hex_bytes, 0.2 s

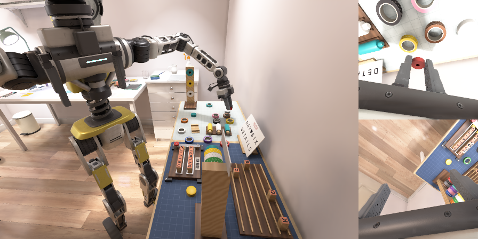R -186 116 336, 0 100 0, 70 0 71, 110. L 272 441 865, 27 93 -23, 65 0 76, 24. Base. Camera 526, -3 51 86, 100 5 0

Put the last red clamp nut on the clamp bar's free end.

8008008008008008000007D85858108637FF935FFF800800800
